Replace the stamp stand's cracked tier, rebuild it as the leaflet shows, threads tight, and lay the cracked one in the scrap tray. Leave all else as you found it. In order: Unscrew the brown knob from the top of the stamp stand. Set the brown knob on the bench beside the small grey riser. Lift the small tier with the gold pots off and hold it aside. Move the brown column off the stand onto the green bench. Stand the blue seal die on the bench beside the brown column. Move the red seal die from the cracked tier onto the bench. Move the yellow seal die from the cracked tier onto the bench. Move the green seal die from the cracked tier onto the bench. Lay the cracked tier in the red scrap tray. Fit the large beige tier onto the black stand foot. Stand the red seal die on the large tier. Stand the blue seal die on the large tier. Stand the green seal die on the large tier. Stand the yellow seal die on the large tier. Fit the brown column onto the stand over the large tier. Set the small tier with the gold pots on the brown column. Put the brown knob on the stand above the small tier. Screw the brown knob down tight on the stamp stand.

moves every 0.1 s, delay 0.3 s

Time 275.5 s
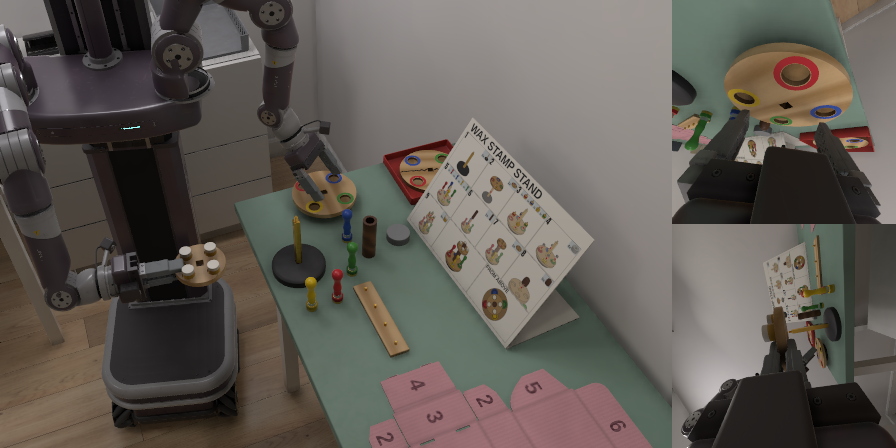C545 R423778496597500525500600502011e354715509 L494806586554581477541499591094e464689600

L498507501
L499504500
L499502501
hold
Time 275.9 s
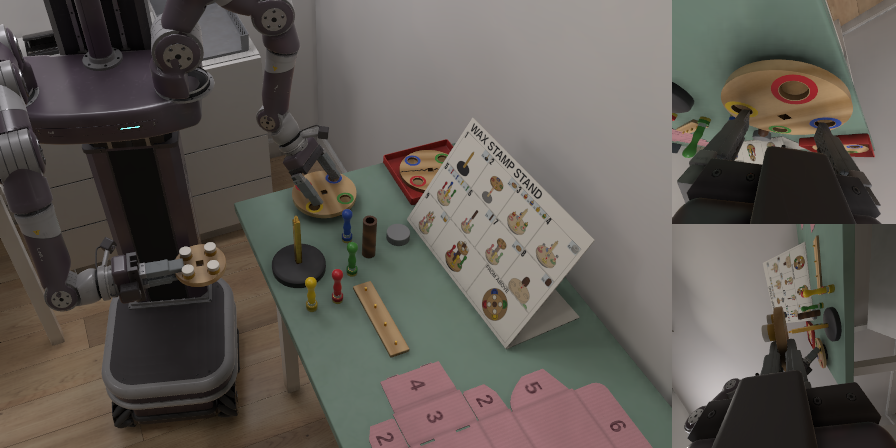C545 R423778496597500525500600502011e353716509 L494809587553581477541499591094e465693601

L499500501500500500460
L499500501500500500460
L500500501500500500490
L502499500500500499490
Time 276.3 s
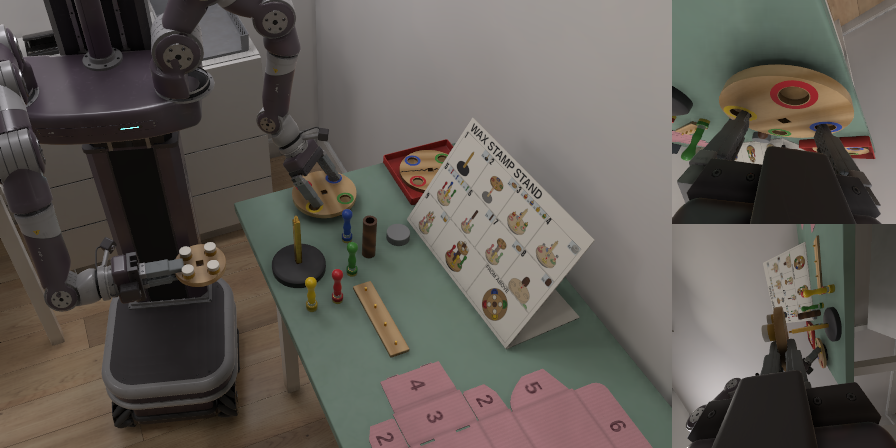C545 R423778496597500525500600502011e353716509 L494811587554581477541499591092e466695601

L501499500500500499490
L499499501500500500500
hold
hold
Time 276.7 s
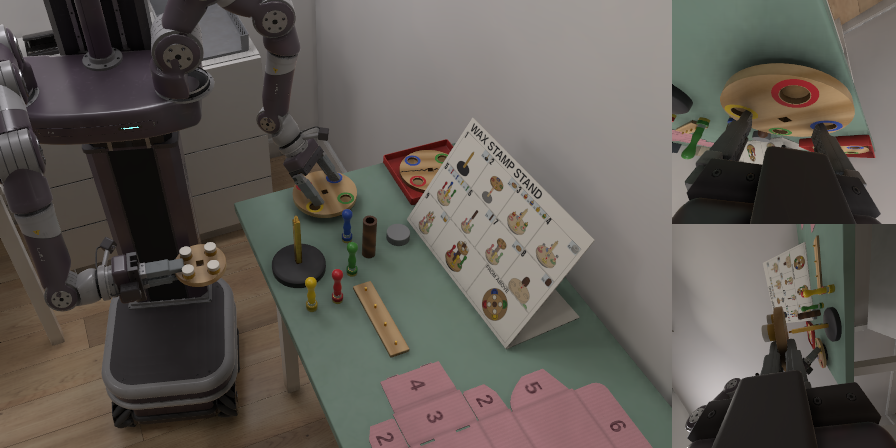C545 R423778496597500525500600502011e353716509 L494810587554581476541499591086e466695601

L499498501
L499496501
L499490499500501500500
L498483497500502500500
L496474492500507499500
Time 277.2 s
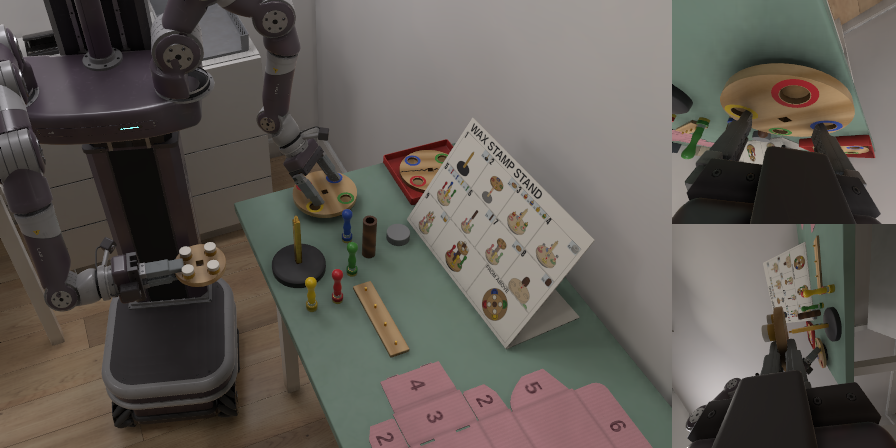C545 R423778496597500525500600502011e353716509 L494810587554581476541499591086e466694601

L495465484500513499500
L493457475499519500500
L491451468499524500500
L490447464499527499500
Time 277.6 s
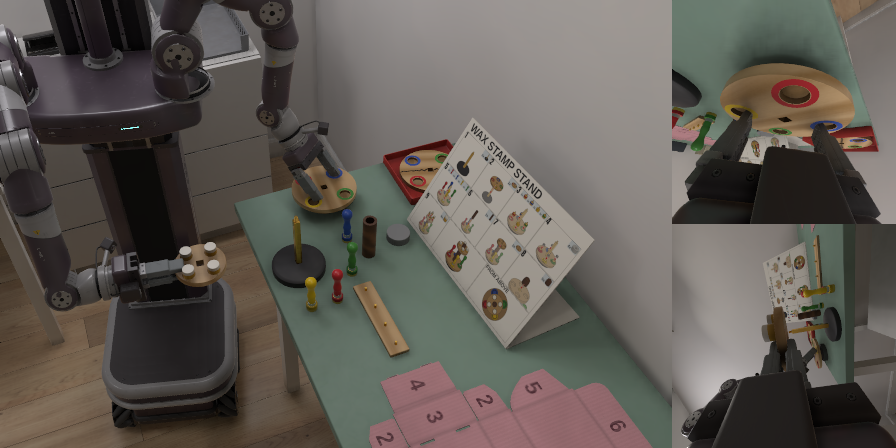C545 R423778496597500525500600502011e353716509 L493803585553581474545499589086e464688600

L489447463499529499500
L488452462499530500500
L487459462499530500500
L487472461499531500500
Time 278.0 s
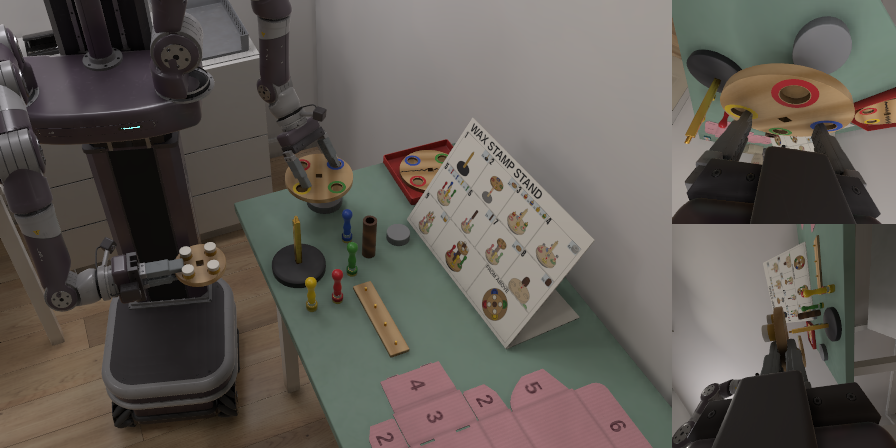C545 R423778496597499525500600502011e353716509 L490783572542581459571498570086e458668595

L486486460499533500500
L485498460499534500500
L485506460499534501500
L485510463499532501500
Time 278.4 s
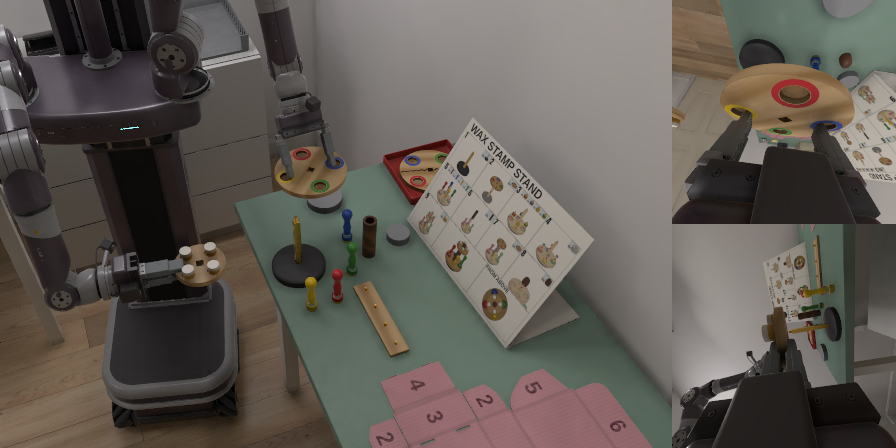C545 R423778496597500525500600502011e353716509 L486766555521581445595498532086e455653589

L487510468499528500500
L490508476499521500500
L492506485499514500500
L495503493499508500500
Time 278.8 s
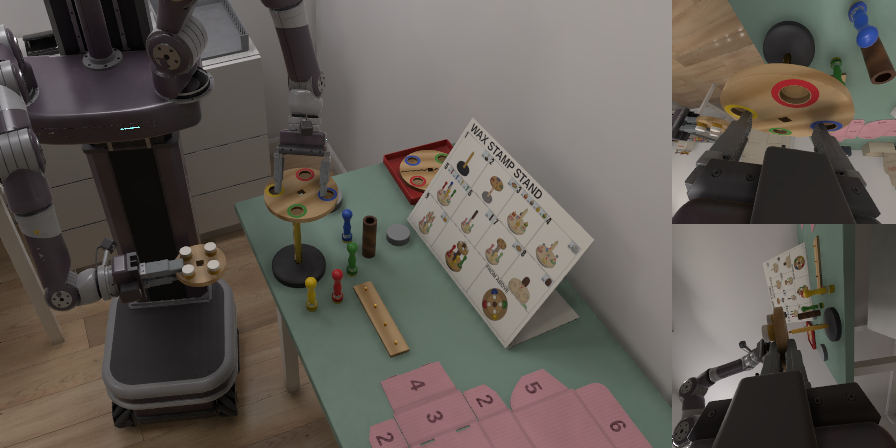C545 R423778496597500525500600502011e353716509 L480769538491581442599499483086e463656578

L498501498
hold
hold
hold
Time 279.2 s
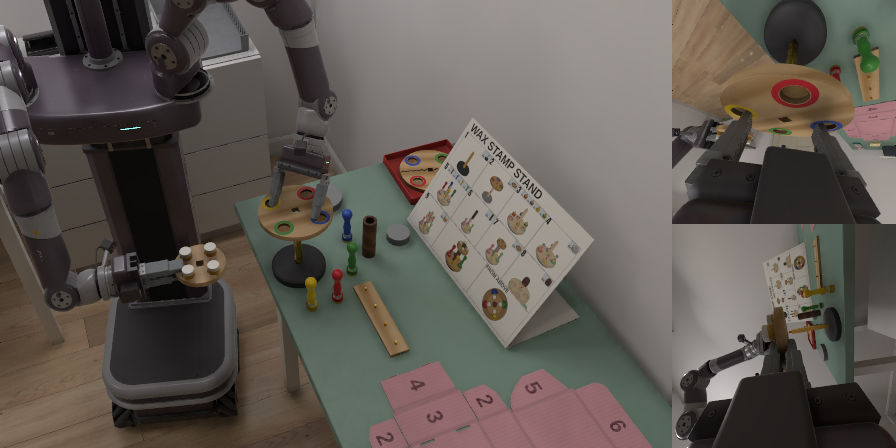C545 R423778496597500525500600502011e353716509 L477772530478580445592499461086e467661571

L499499501
L499500502
L499501503
L499502502
L499503502
L499505502
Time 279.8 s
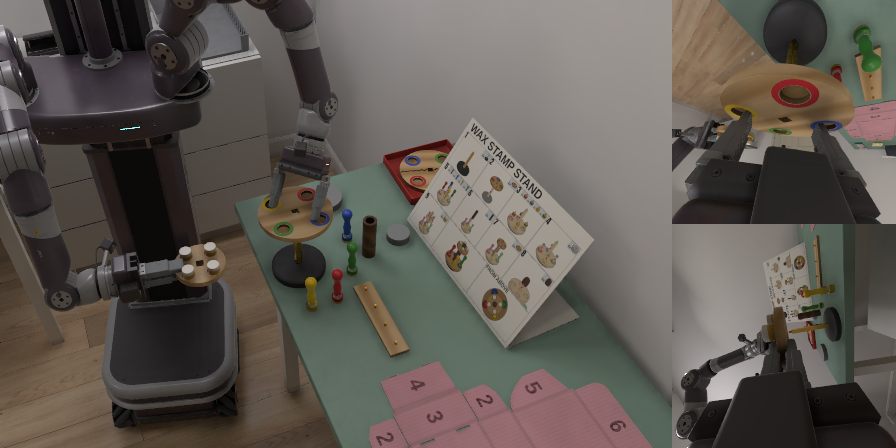C545 R423778496597500525500600502011e353716509 L477772530477580445592499460086e467661571

L499506502
L499507502
L499508501
L499507501
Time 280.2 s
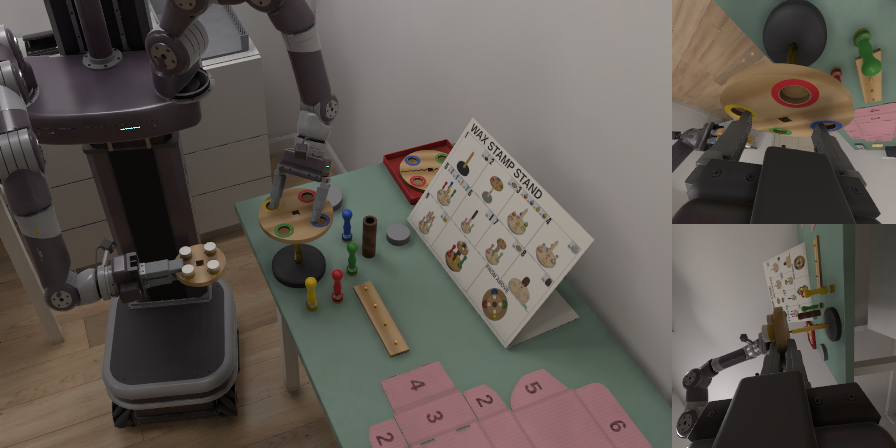C545 R423778496597500525500600502011e353716509 L478774530477580445592499460086e468663571

L499504501
L499501501
hold
hold
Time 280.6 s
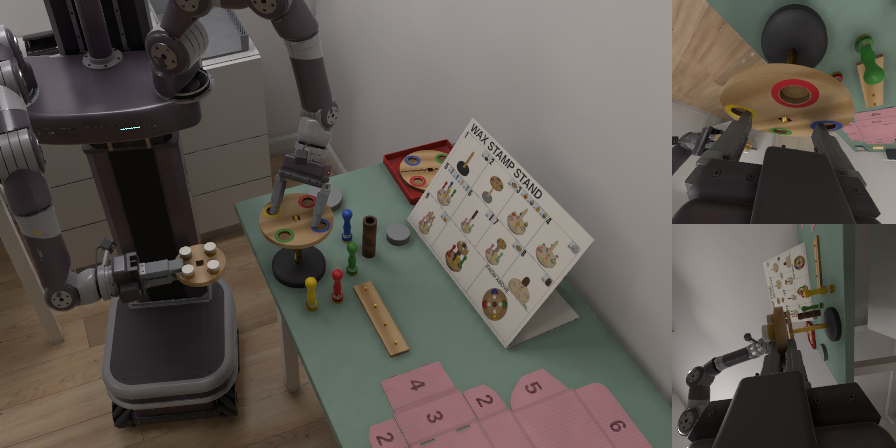C545 R423778496597500525500600502011e353716509 L478778530477580445592499460086e470666570

L499503501
L499508501
L499515501
L499521501
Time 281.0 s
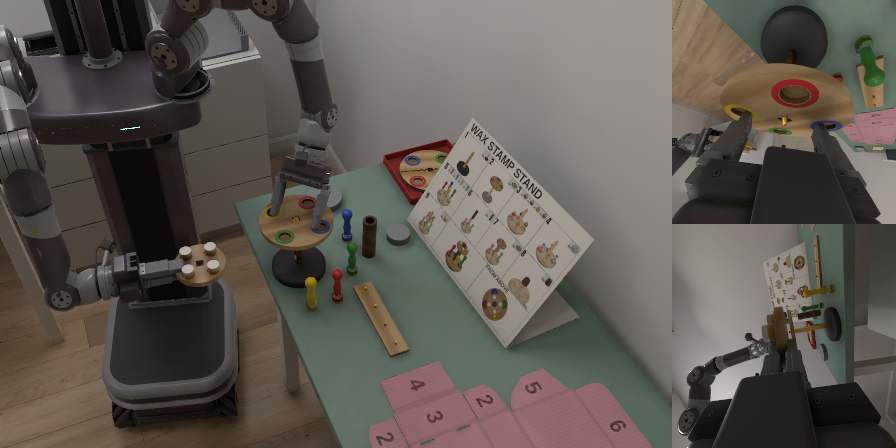C545 R423778496597500525500600502011e353716509 L478779530477580445592499461086e470667570

L499527501
L499530501
L499531501
L499531501
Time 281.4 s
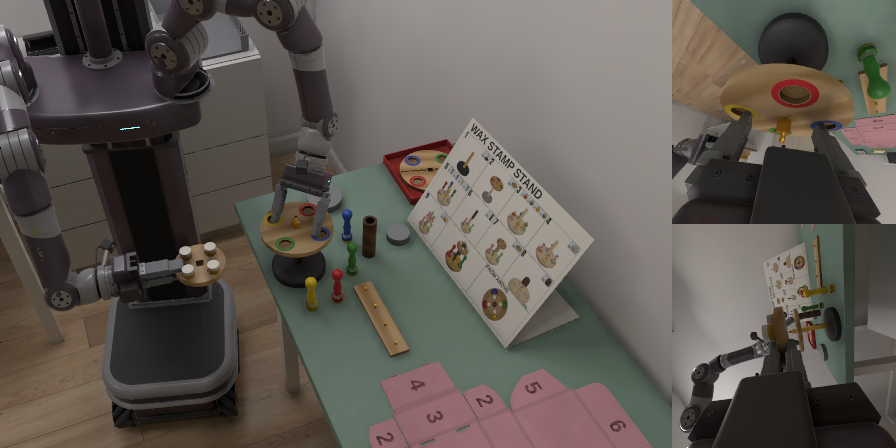C545 R423778496597500525500600502011e353716509 L478786530477580445592499460086e473673569

L499529502
L499526502
L499519501
L499513501
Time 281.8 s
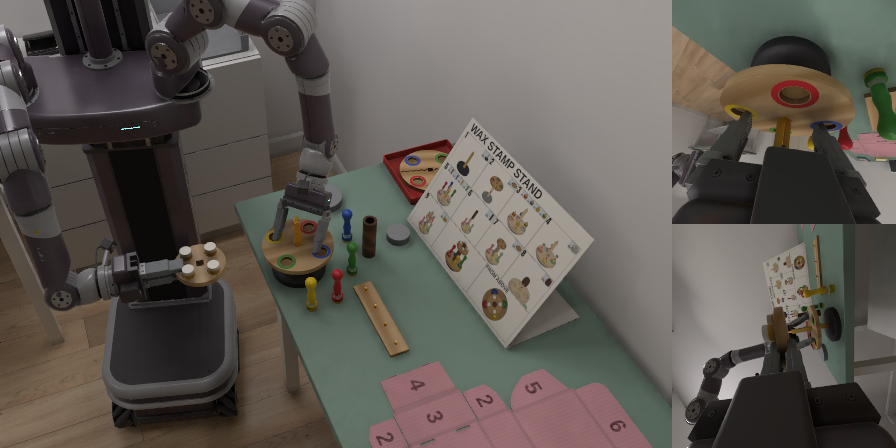C545 R423778496597500525500600502011e353716509 L478800530477580445592499460086e477686568

L499506501
L499502501
hold
L499501501500500499510
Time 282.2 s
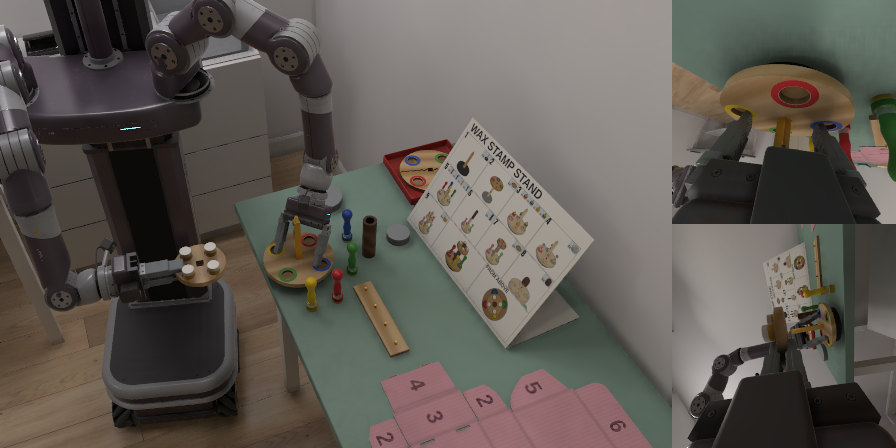C545 R423778496597500525500600502011e353716509 L478810530477580445592499460086e479695567

hold
hold
hold
hold
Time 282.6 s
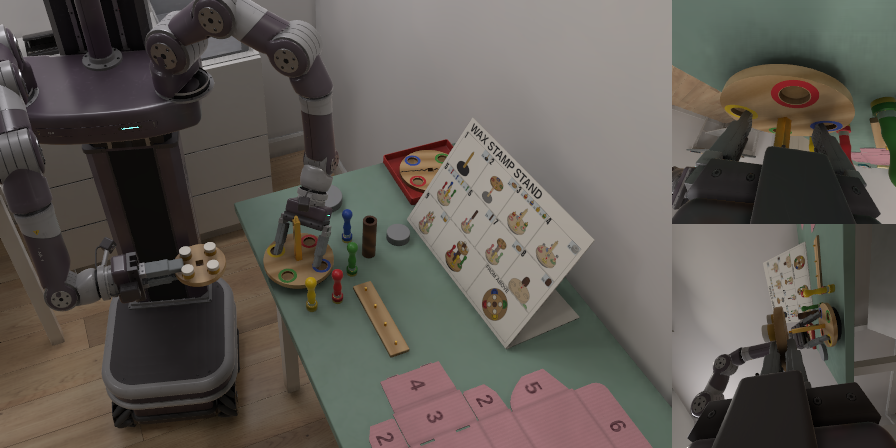C545 R423778496597499525500600502011e353716509 L478810530477580445592499460091e479696567

L499498500
L499495500
L499489501
L499483501
L498476501
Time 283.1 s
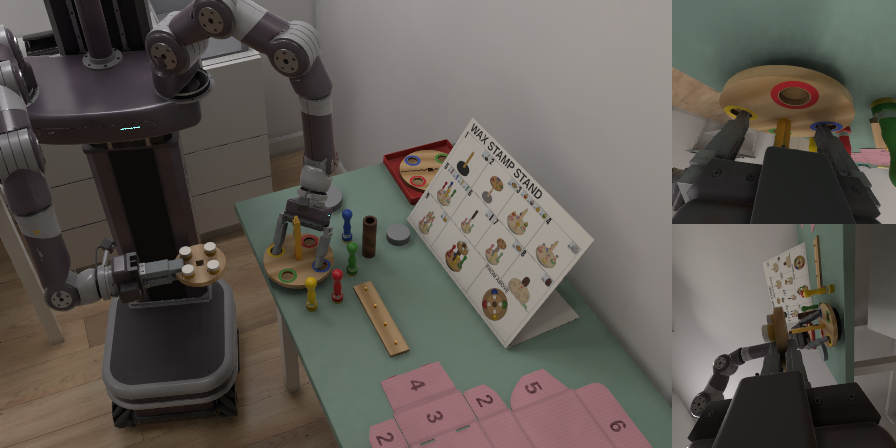C545 R423778496597500525500600502011e353716509 L478810530477580445592499460094e479696567

L499470501
L499466500
L498464498500502498460
L496464492501508495460
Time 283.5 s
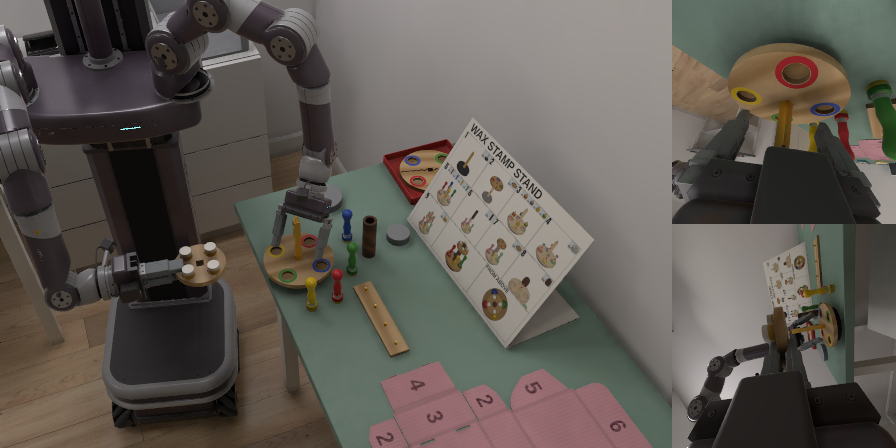C545 R423778496597499525500600502011e353716509 L478802530478581445592498460094e477689567

L494466486501513491464
L492469479502519487500
L490471473503524483500
L489472470503528482500
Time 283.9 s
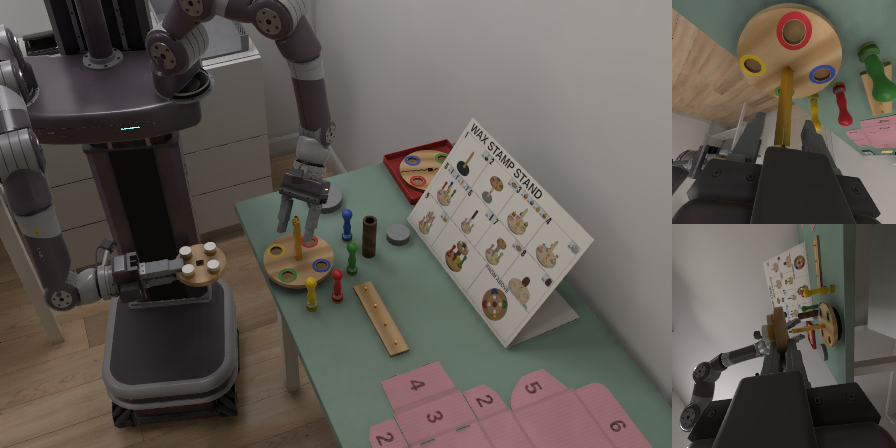C545 R423778496597500525500600502011e353716509 L477787528479582448588494454041e472675567

L490473470504529483500
L493475472504530483500
L496480475505531484500
L504491482505531486500
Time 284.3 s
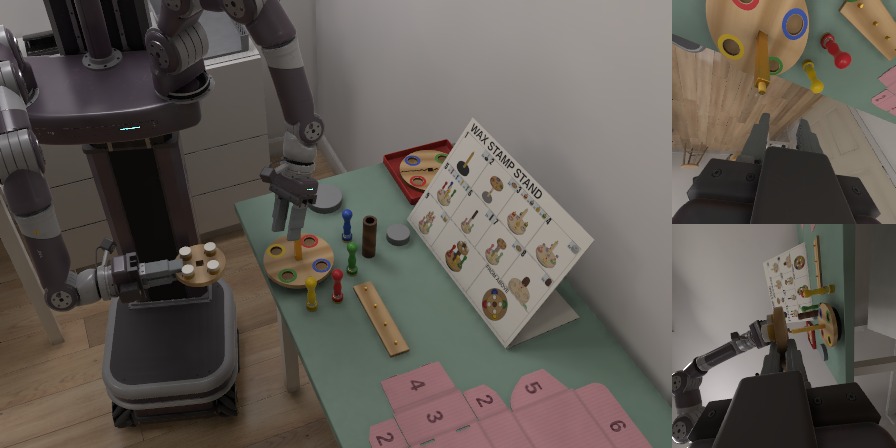C545 R423778496597499525500600502011e353716509 L473775516483590459562477425040e460662559

L514503489506532487500
L525516498507532487500
L532525504507532488500
L535530507507532490500
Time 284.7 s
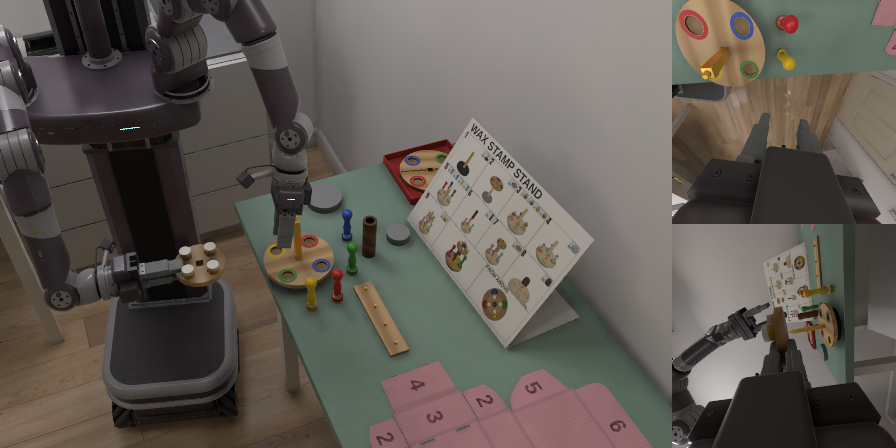C545 R423778496597500525500600502011e353715509 L474769506488596473515475404040e453656551

L536531508508532491500
L533529508508530492500
L529525508507527493500
L522519506505520495500
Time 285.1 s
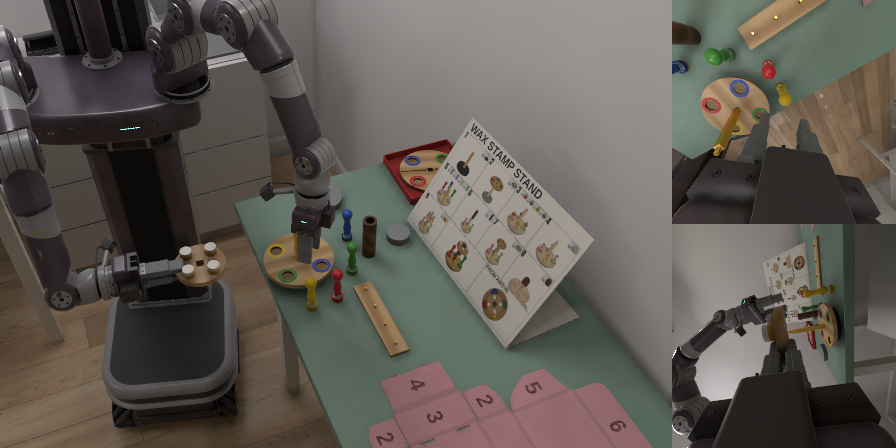C545 R423778496597500525500600502011e353715509 L488780506495599488465487407040e460666544

L514513505504513497500
L506507504502507498500
L501502502
hold
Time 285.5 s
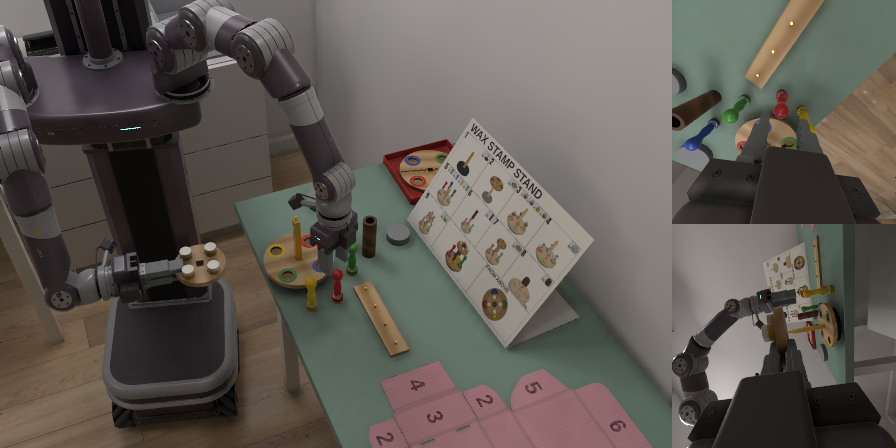C545 R423778496597500525500600502011e353715509 L500791508500600499434499425040e466679541

L499499501
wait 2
L499501501
L498503500
L498508499
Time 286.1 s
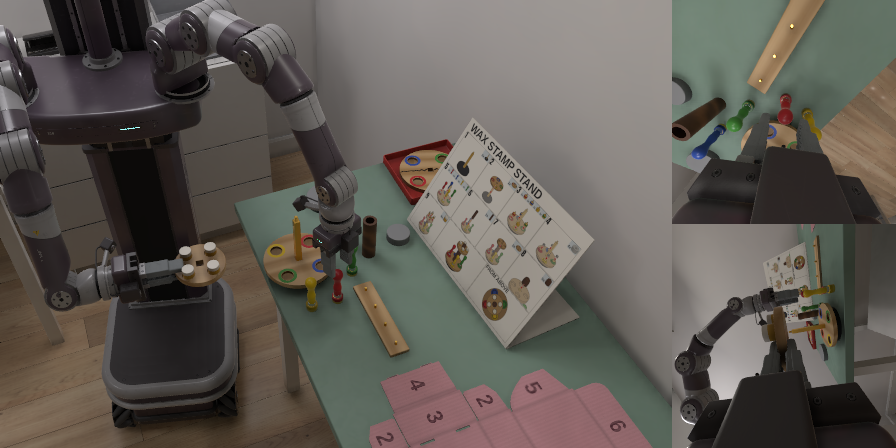C545 R423778496597500525500600502011e353715509 L501792509501600500431501428040e467681540

L498512499
L499514499
L499513500
L499509501
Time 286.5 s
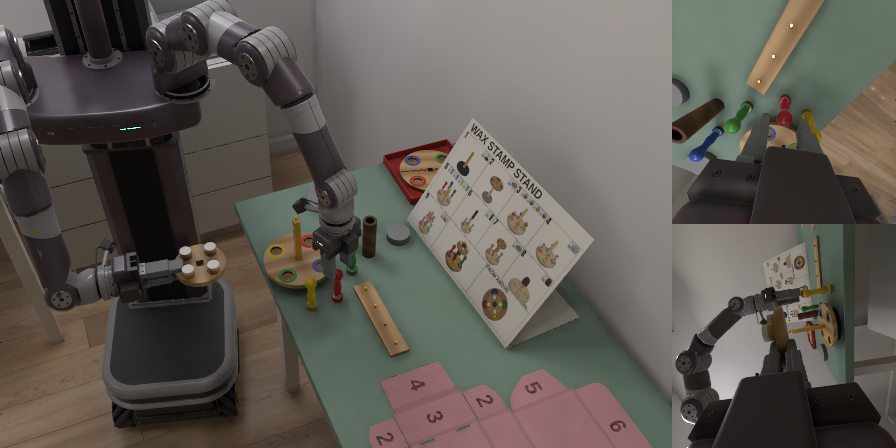C545 R423778496597500525500600502011e353715509 L501793508501600500431501428040e467683540

L498506501
hold
hold
L499498501500500499460
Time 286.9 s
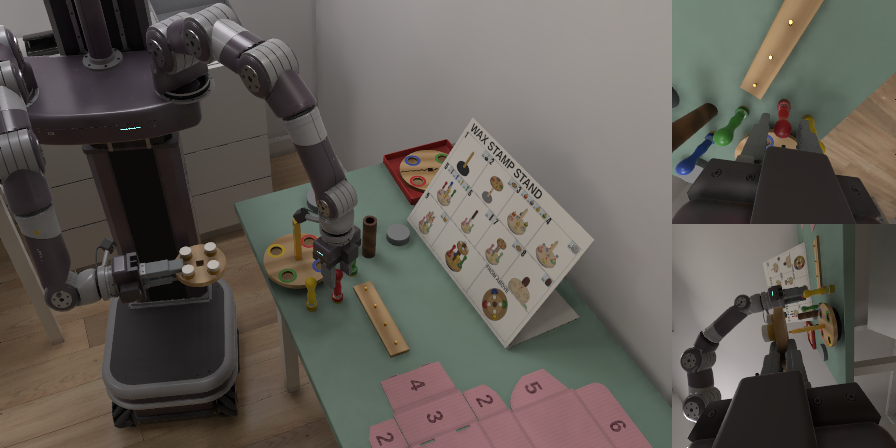C545 R423778496597500525500600502011e353715509 L501800508501600500431501428040e468688538

hold
L499499501
hold
L499498501
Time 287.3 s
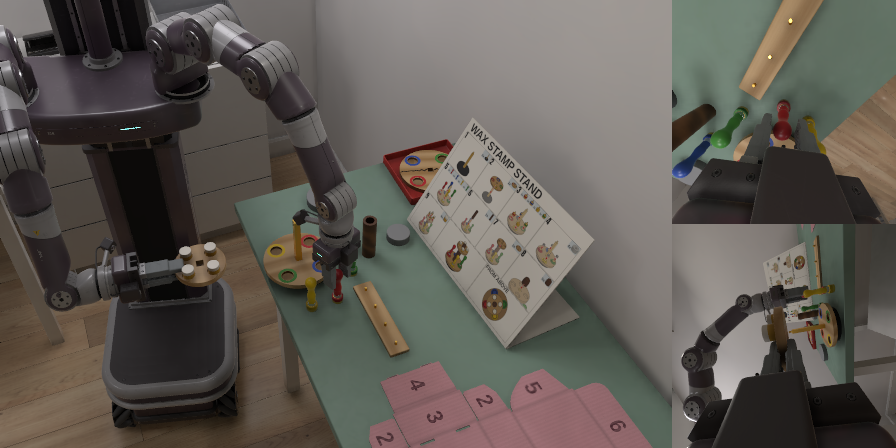C545 R423778496597500525500600502011e353715509 L501801508502600500431501428023e468689538

L499494501
L499488503
L498481511
L497476521
L495474534
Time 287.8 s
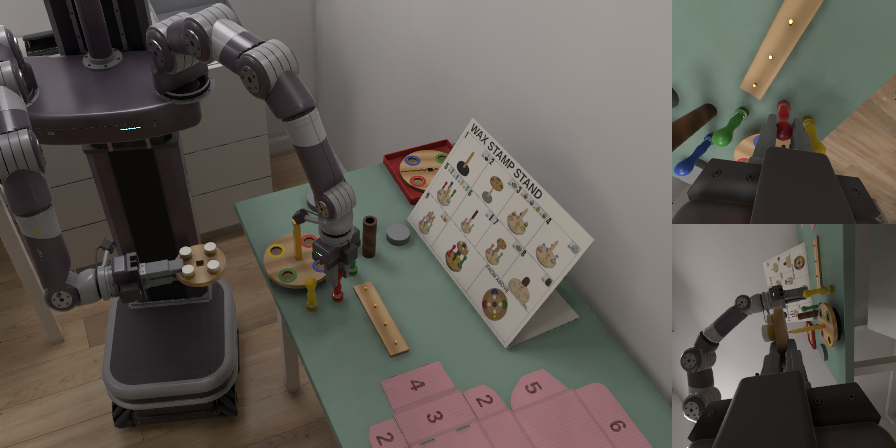C545 R423778496597500525500600502011e353715509 L501800508502600500431502428023e468688538

L493476545500500501500
L485484551
L478492551
L472500545
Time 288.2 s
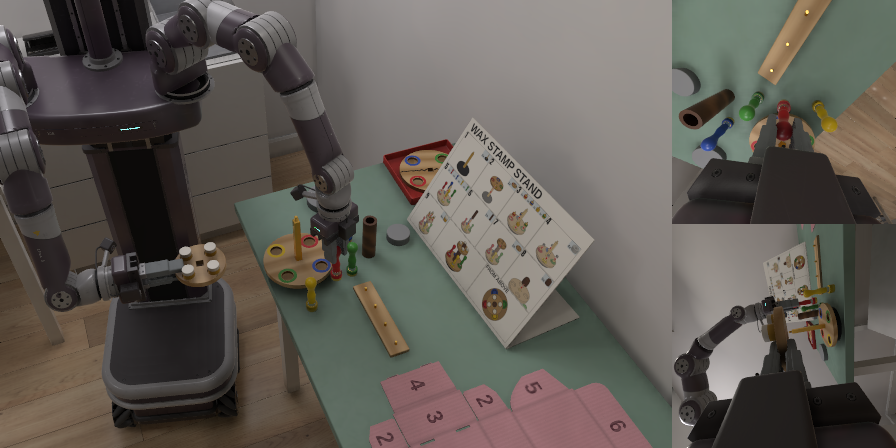C545 R423778496597499525500600502011e353715509 L499790519502600500431501428023e467677544

L469505538
L475506527
L484505517
L492502509
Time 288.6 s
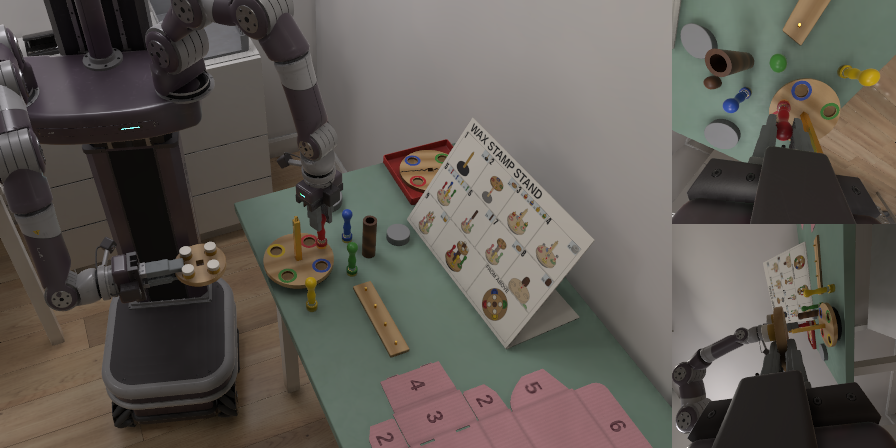C545 R423778496597499525500600502011e353716509 L490788539502600499431501428023e466667554

L496501504
hold
Re500501499 Le503500497
hold
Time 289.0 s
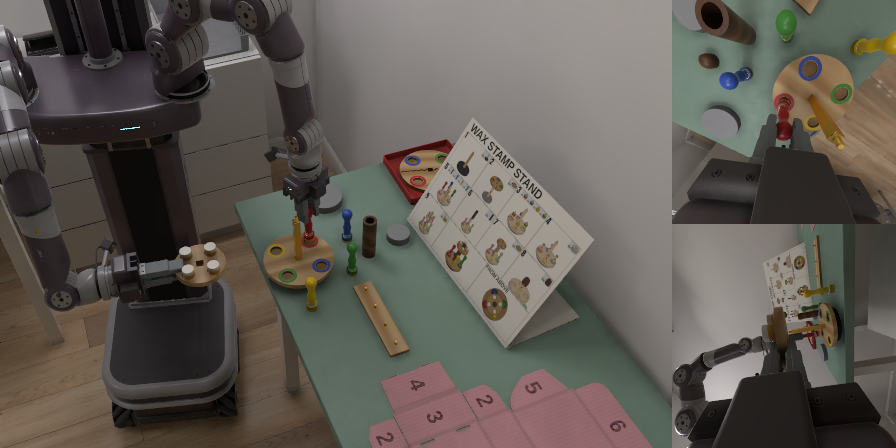C545 R423778496597500525500600502011e353716509 L484790545502600500431501428023e465666557

hold
hold
L499499501
L499501501
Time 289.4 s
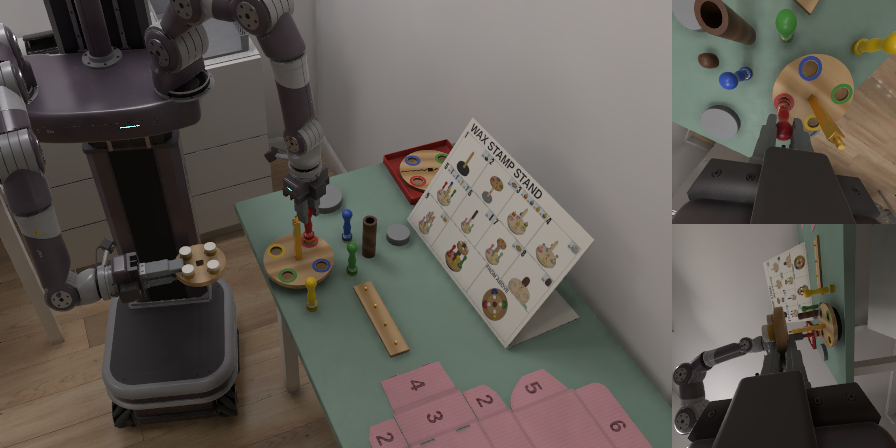C545 R423778496597500525500600502011e353715509 L484791545502600500431501428023e466666556

L499502501
L499504500
L499505500
L499505501
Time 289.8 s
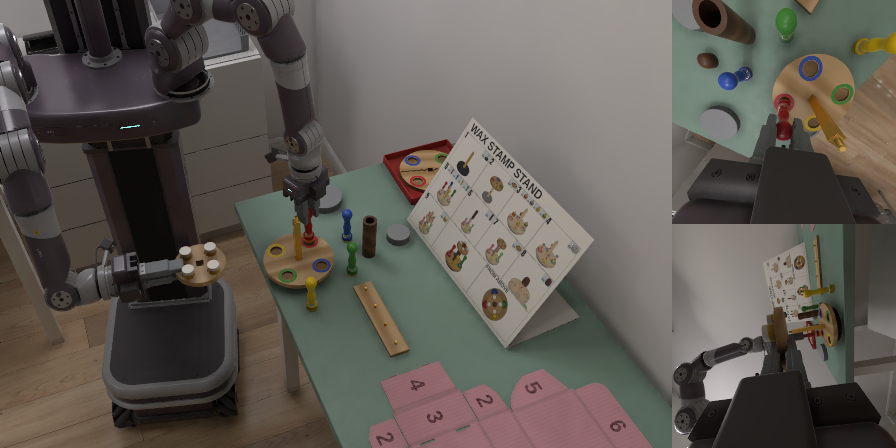C545 R423778496597500525500600502011e353715509 L484791545502600500431501428023e466667556

L499504501
L499502501
L498500501
hold
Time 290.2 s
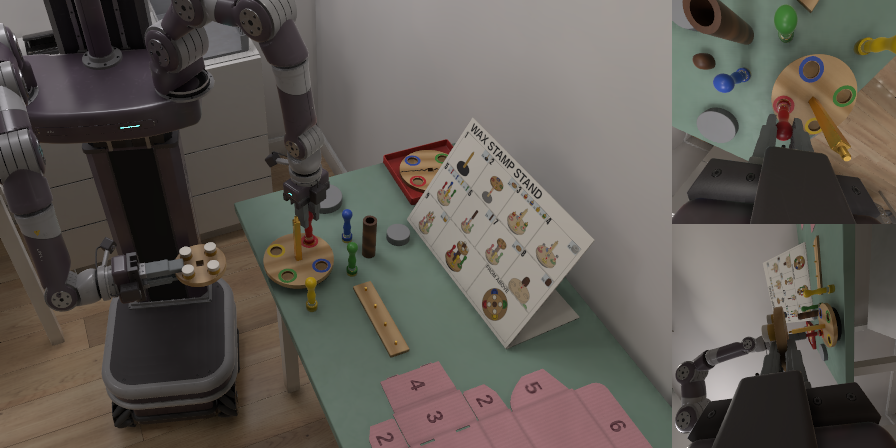C545 R423778496597500525500600502011e353715509 L484794545502600500431501428023e467669555

L499499501
hold
hold
L499499501500500500517
hold
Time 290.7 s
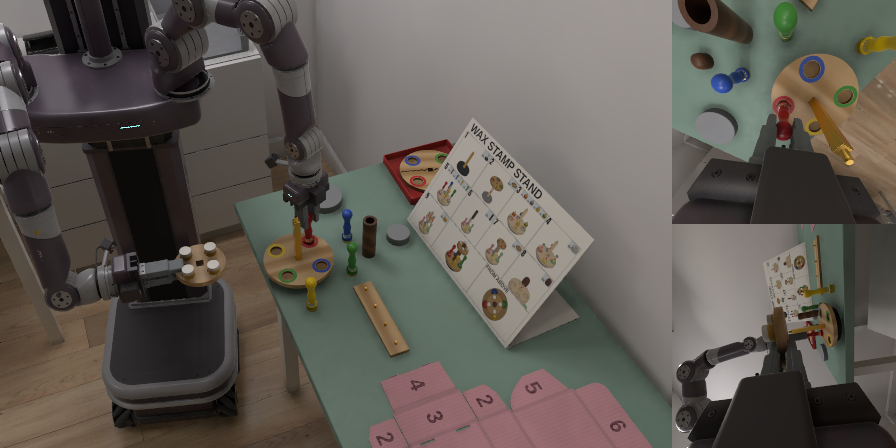C545 R423778496597500525500600502011e353715509 L484795545502600500431501428023e468670555

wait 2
L499498501
L499495501
L499490501
L499483501
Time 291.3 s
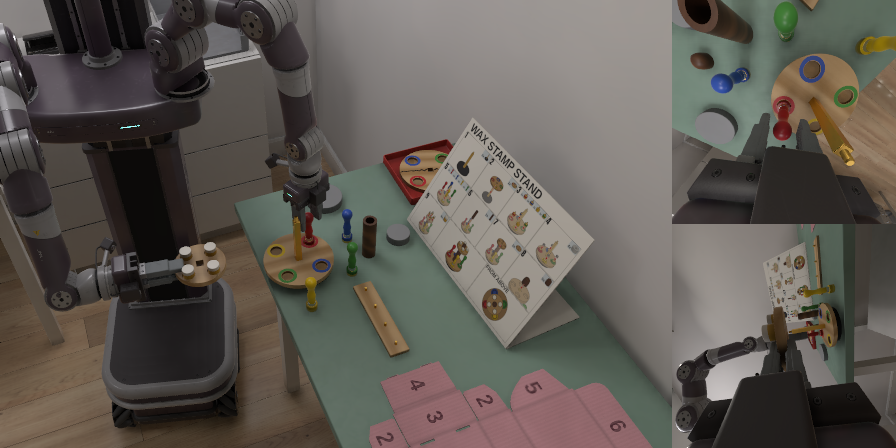C545 R423778496597500525500600502011e353715509 L484795545501600500431501428040e468670555

L500477501
L505477503
L512481506
L522493510
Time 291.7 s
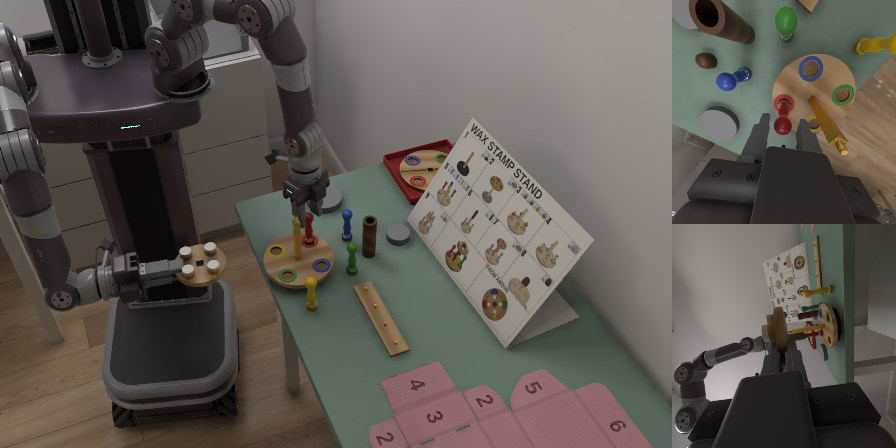C545 R423778496597500525500600502011e353715509 L484792545502600500431501428040e466666556

L531504514500501500500
L535512515
L534515515
L526513512
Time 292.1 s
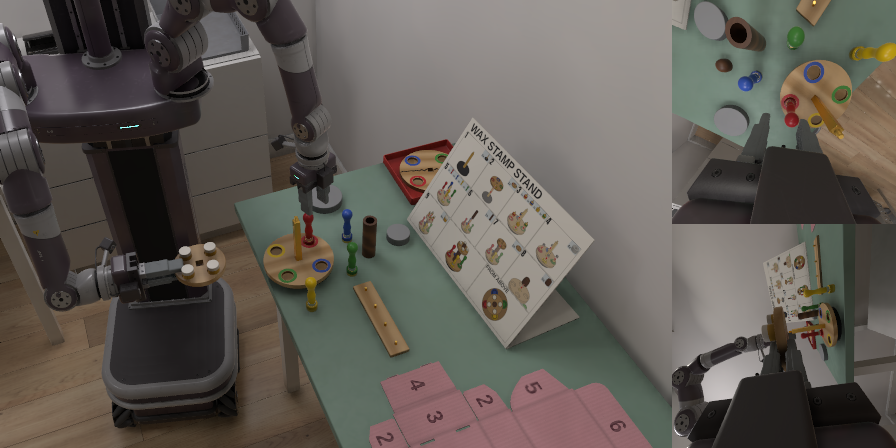C545 R423778496597499525500600502011e354715509 L490784547502600500431501428040e466662560

L516509508
L508504504
hold
hold
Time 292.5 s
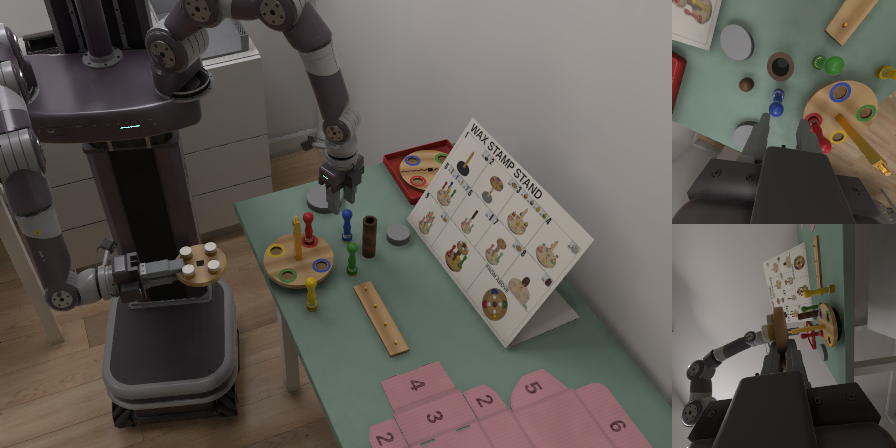C545 R423778496597500525500600502011e353715509 L504790553501600500430501428040e475669565

L499499501499500500500
hold
hold
L499502501
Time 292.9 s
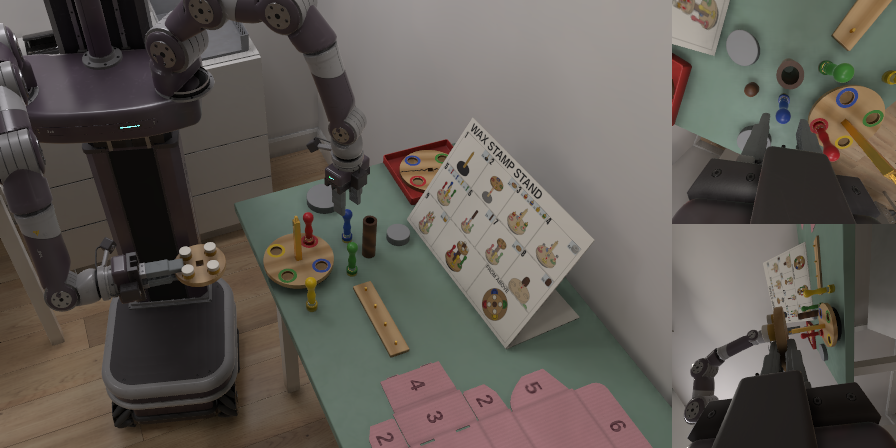C545 R423778496597500525500600502011e353715509 L506791554501600500430501428040e477671565

L499505501
L499509501
L498512502
L499514502
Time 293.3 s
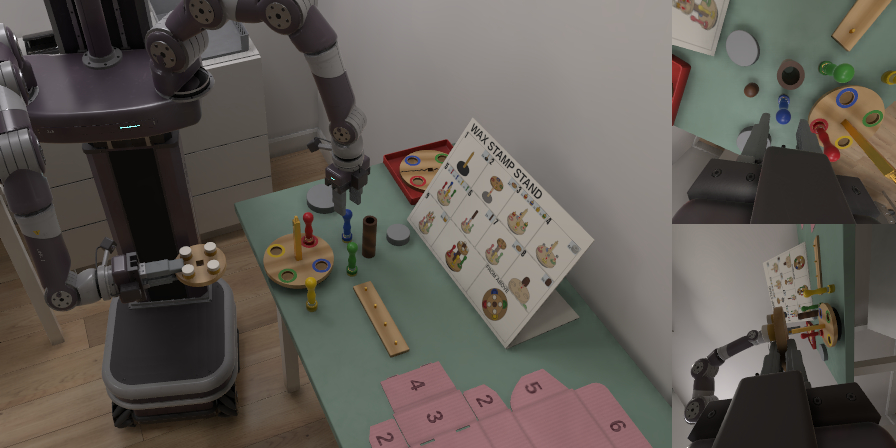C545 R423778496597500525500600502011e353715509 L506792554501600499430500429040e477671565

L499514502
L499510501
L499506501
hold
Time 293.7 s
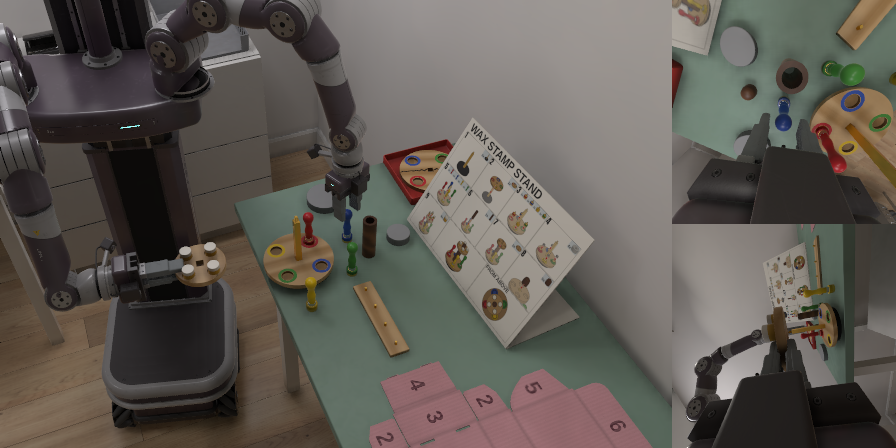C545 R423778496597500525500600502011e353715509 L506796554501600500430500429040e479676565

hold
L498499501500500500460
hold
L499499501
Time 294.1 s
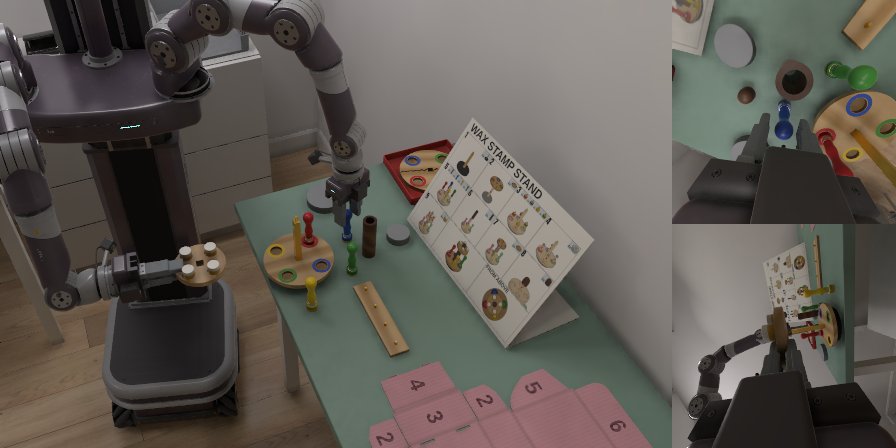C545 R423778496597500525500600502011e353715509 L506801554501600500430500429040e480679564

hold
L499498501
L499495501
L498490500
L496483495
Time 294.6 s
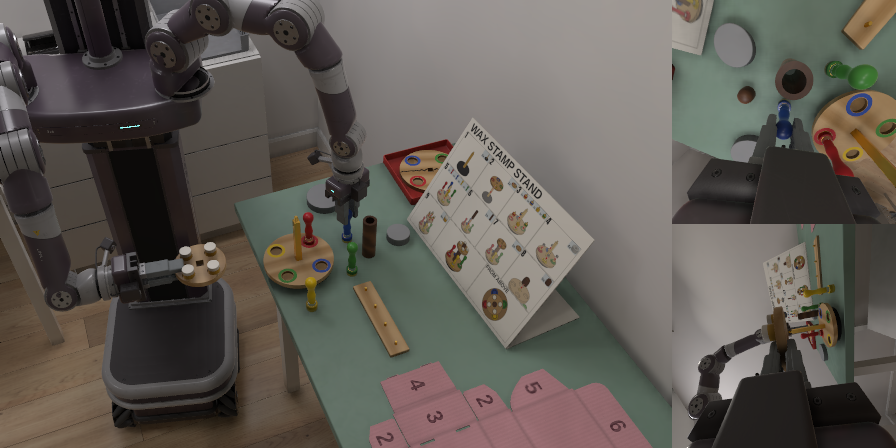C545 R423778496597500525500600502011e353715509 L506801554501600500430501429023e480679564

L493478489
L488475480
L484476472
L479483465
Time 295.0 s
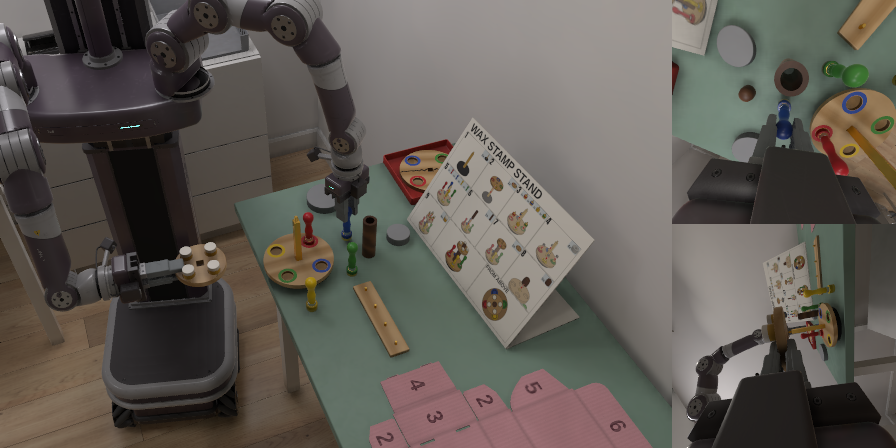C545 R423778496597500525500600502011e353715509 L506797553501600500430501428023e478676564

L477492461500500500500
L479499463
L482504470
L488505480
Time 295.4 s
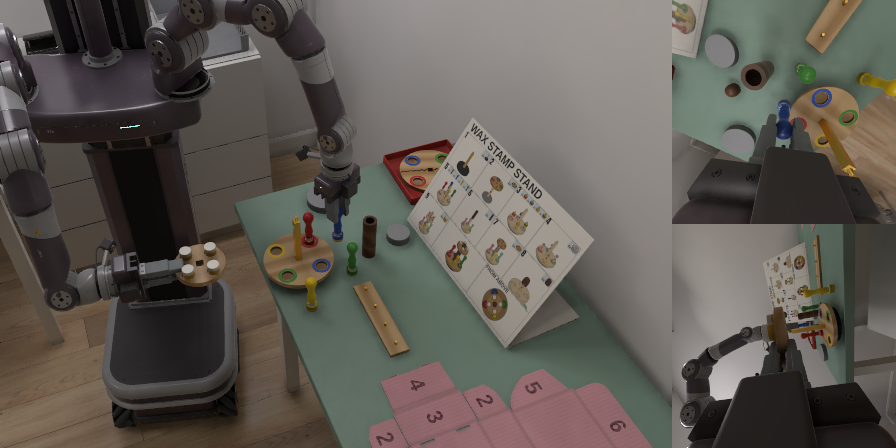C545 R423778496597500525500600502011e353716509 L501789543501600500430501428023e471668557

L493504489
L496502495
L498500499
hold
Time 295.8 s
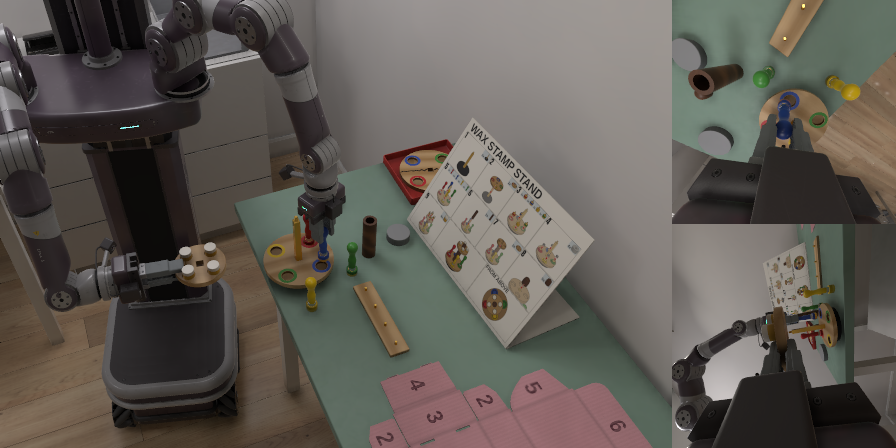C545 R423778496597500525500600502011e354715509 L493789528501600500430501428023e466670549

hold
L499500501
L499501501
L499503501
L499505501
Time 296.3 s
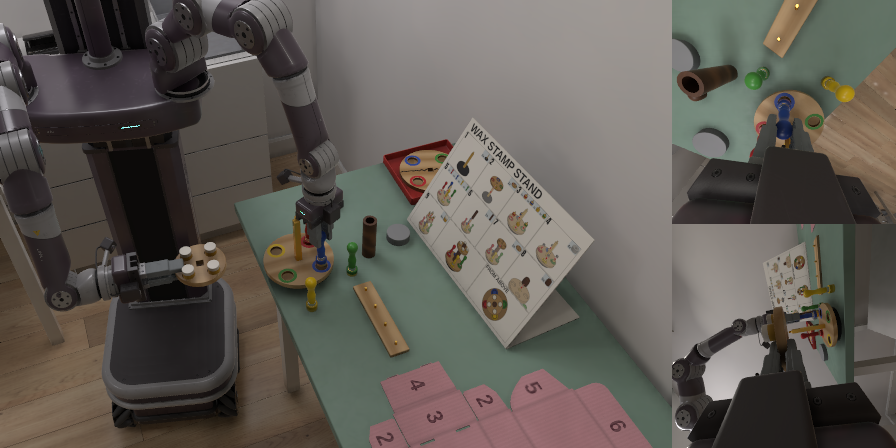C545 R423778496597500525500600502011e353715509 L492790526501600500430501428023e466671548

L499505501
L498505501
L498503501
L499502501
